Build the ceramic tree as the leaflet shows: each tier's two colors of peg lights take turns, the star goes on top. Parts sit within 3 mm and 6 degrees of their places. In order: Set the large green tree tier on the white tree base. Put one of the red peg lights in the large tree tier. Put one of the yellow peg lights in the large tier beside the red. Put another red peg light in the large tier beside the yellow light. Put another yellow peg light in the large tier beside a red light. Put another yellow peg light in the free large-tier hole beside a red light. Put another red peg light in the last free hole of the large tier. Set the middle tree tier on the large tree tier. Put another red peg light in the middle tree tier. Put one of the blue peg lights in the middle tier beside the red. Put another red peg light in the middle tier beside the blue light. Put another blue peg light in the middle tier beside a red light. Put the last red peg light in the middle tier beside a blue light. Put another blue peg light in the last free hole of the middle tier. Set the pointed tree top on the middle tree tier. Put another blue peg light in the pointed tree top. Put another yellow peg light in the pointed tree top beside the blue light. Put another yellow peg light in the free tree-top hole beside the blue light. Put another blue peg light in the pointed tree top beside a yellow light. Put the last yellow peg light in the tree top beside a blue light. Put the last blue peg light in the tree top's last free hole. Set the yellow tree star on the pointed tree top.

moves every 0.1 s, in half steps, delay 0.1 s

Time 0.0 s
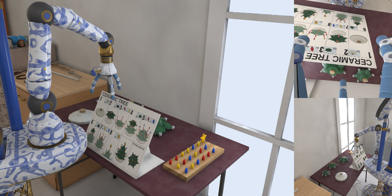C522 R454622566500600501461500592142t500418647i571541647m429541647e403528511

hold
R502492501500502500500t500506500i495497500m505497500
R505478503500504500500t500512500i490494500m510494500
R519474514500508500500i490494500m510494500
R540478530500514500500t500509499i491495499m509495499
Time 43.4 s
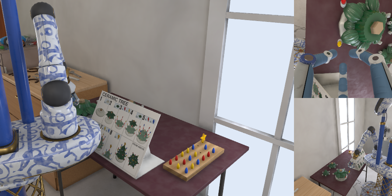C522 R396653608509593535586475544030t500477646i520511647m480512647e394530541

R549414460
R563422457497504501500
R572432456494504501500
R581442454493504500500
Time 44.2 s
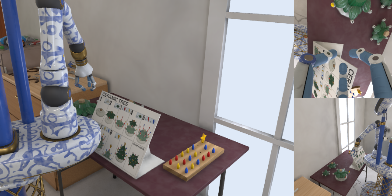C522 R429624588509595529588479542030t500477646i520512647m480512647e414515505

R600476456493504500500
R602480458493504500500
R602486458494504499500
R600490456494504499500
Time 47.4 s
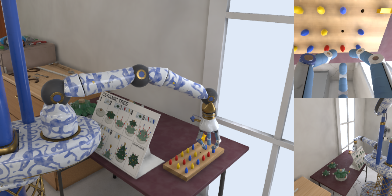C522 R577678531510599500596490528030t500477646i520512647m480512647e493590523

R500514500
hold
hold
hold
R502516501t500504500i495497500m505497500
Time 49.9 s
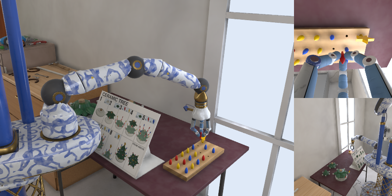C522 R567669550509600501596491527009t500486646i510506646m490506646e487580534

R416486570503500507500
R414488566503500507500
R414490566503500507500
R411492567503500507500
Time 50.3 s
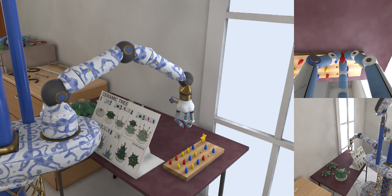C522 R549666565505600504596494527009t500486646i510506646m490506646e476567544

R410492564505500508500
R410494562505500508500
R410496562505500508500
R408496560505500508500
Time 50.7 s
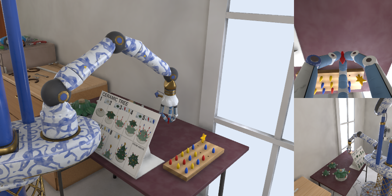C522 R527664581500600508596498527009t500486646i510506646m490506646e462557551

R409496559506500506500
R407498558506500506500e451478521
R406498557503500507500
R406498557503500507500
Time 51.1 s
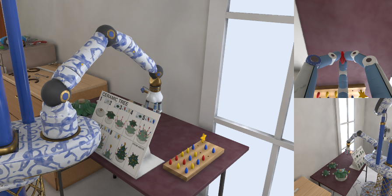C522 R509664592496599511596500527009t500486646i510506646m490506646e454553554

R407500555505500508500
R406500552505500508500
R404500551506500506500
R403502550506500506500
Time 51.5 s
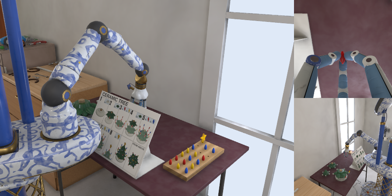C522 R487664604492599514596504527009t500486646i510506646m490506646e444549558

R403502550504500505500
R402504547504500505500
R400504546504500505500
R399504541503500507500
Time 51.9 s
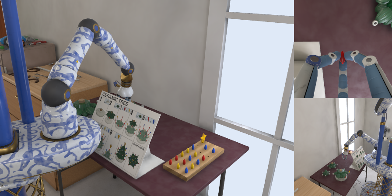C522 R466665615488598517596507527009t500486646i510506646m490506646e435547560

R398506538504500505500e452500513
R399508534504498505500e450500511
R401508526t500508496m510494495
R416508514502500504500
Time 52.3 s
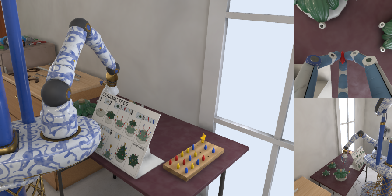C522 R443666624485597520596510527009t500486646i510506646m490506646e425547563

R435508502
R457506494
R472504492502500501500
R487502494
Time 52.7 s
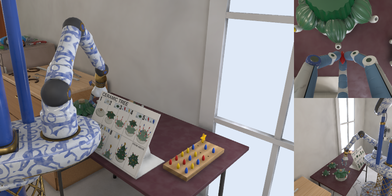C522 R428668625483596520596511527009t500486646i510506646m490506647e418546563

hold
hold
hold
hold
R499508502498498503500
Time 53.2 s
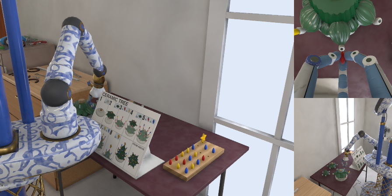C522 R427668624483596521596511527009t500486646i510506646m490506647e418546562

R498516503497498505500
R497518505
R496516502499500502500
R496516502
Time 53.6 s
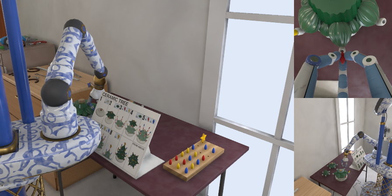C522 R426671625480596519595514528009t500486646i510506646m490506647e419548564

R496514502i491494495m511494494
R496510502
hold
hold
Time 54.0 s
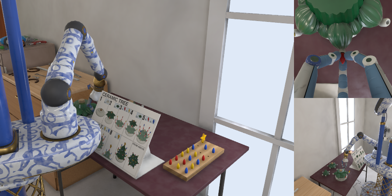C522 R425674625480596519595514528009t500486646i510506646m490506647e420550566

hold
R501496498t500504498i495497497m505497497
Rt500499500i499500500m501500500
R501496498i501500500m499500500
Rt500499500i501501500m499501500
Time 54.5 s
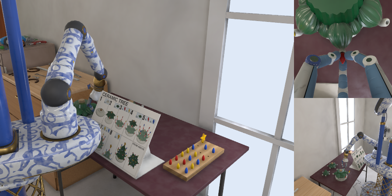C522 R425674625480596519595514528011t500485646i511506647m489506647e420550566

R501496498t500498500i502501500m498501500
R503494499t500497500i502501500m498502500
R504488498t500492500i508505500m491505500
R505480496t500494500m492505500
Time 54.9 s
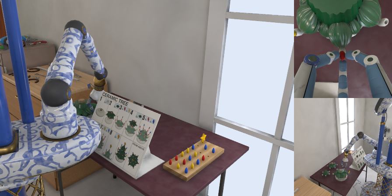C522 R426673625480596519595514528015t500482646i513507647m487507647e420549565

R506468494
R512460496
R529460502498500499500
R549462509497502498500
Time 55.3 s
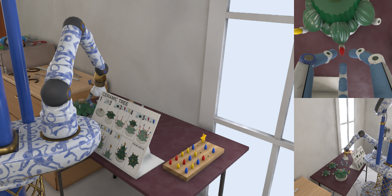C522 R429664624480596519595514528030t500477646i520511647m480512647e420545561

R573466501497504498500
R591468486498506499500
R598474472496506500500
R598482464496506500500
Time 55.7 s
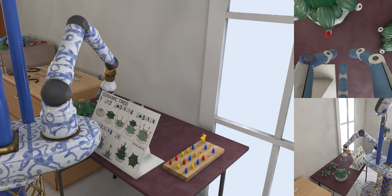C522 R445658623482597518596513525030t500477646i520512647m480512647e424544560

R596490459497508498500e533502492
R594492455495508497500e530502493
R592494451495508497500e536504492
R593498449495508497500
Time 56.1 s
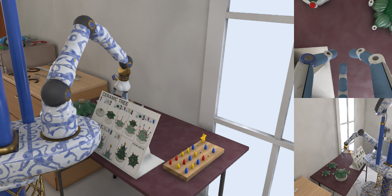C522 R466656614484598516597513519030t500477646i520512647m480512647e432544558

R592500447495510497500
R590500446495510497500
R589502445495510497500
R589504445493510496500
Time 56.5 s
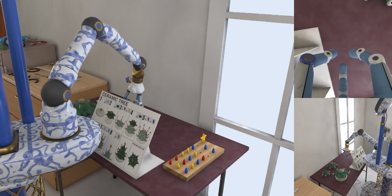C522 R489656601487598513599511510030t500477646i520512647m480512647e443546555

R588504442493510496500
R586506441495510497500
R585508440495510497500
R585508440496510495500
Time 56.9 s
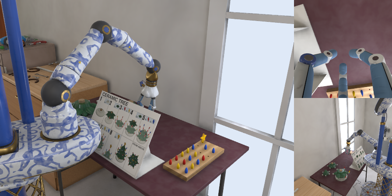C522 R508657588490599509600509502030t500477646i520512647m480512647e453550553

R583510439496510495500
R582512436495510497500e542530489
R583514434493510496500e542534489
R581514435496510495500e546534484
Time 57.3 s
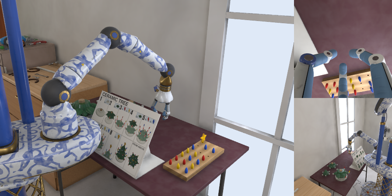C522 R524659576493600507600507496030t500477646i520512647m480512647e461554550

R579516434496510495500
R577518433496508495500
R577520430496508495500
R573522428496508495500
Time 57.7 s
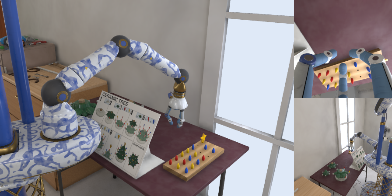C522 R542663561496600504599504489030t500477646i520512647m480512647e472563546

R570526426498508496500
R565530425498508496500
R557536425498506496500
R547540425498506496500
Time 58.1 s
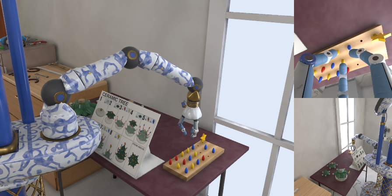C522 R557669545498600502598502483030t500477646i520512647m480512647e483573537

R529540435498504496500
R510536450499504497500
R496528469499502497500
R491518480
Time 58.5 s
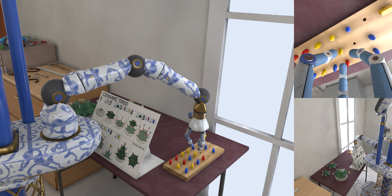C522 R562678532500600501598500479030t500477646i520512647m480512647e489581530

R494508494
R498502499
hold
hold
R499518502500502500500t500505500i495497500m505497500
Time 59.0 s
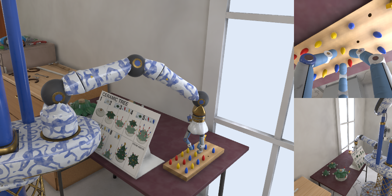C522 R561680530501600500598499479030t500477646i520512647m480512647e489580530

R499536502
R499536502t500505500m505497500
R500526500t500505500i495497499m506497499
R498514499t500505500i495497499m505497499
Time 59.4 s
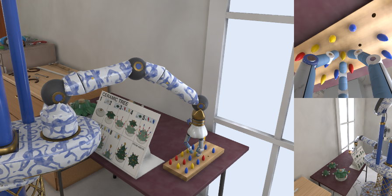C522 R561685531500600500598500479021t500482646i516509647m484509647e490584530

Rt500505500i495497500m505497500
Rt500505500i496498500m504497500
Rt500501500i499500500m501500500
Rt500503498i496498497m505497497
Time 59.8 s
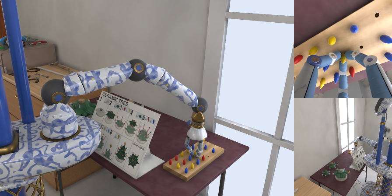C522 R561687531501600500598499479011t500487647i512507647m488507647e490585530

R500498500t500506496i492495495m509495494
R500492500t500508495i489493493m511493493
R500482500t500508496i490494494m510494494
R500464500e493480507
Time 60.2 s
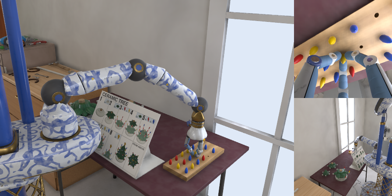C522 R561686531501600500598499479009t500487646i511506646m490506646e490584530

R502448501
R500442500
R501440498
R500450500
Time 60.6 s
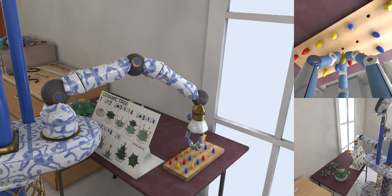C522 R561677531501600501598499479009t500488646i511506646m490506646e488578531

R500466500
R500484500
hold
hold
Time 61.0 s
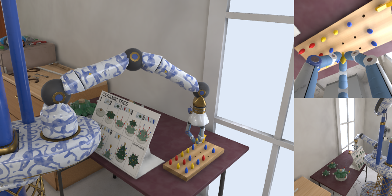C522 R561669531501600500598499479009t500488646i511506646m490506646e486574531

hold
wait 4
B499503500
B496510500
R499500502 B491519500
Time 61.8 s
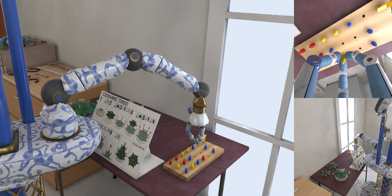C522 R561669531501600501598500479009t500488646i511506646m490506646e486574531

B488528500
B486534500
B485535500
B486532500
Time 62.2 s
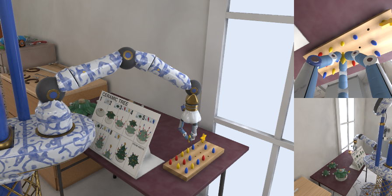C522 R552669539501600500598499479009t500488646i511506646m490506646e478574539

B489526500
B492517500
hold
hold
